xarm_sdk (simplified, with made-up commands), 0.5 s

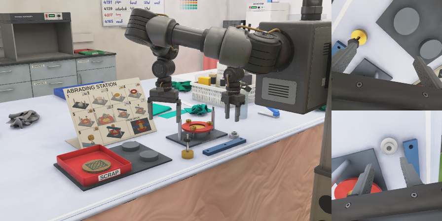R 462 -149 104, 0 0 -100, -100 9 0, 50. L 519 232 174, 0 0 -100, 90 44 1, 110. Base. Camera -500 1137 596, 72 -64 -28, -67 -74 -2
right.set_servo_cartesian([462.0, -149.5, 104.4, -179.8, 0.1, -95.2])
right.set_gripper_position(388)
left.set_servo_cartesian([519.4, 232.0, 173.6, 179.7, 0.0, 116.1])
left.set_gripper_position(850)
base.move(0.0, 0.0, 0.0)

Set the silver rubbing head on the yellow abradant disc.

right.set_servo_cartesian([454.3, -159.6, 82.4, -179.8, 0.0, -93.5])
left.set_servo_cartesian([519.3, 232.7, 171.6, 179.8, -0.1, 116.1])
base.move(-0.1, 0.0, 0.0)
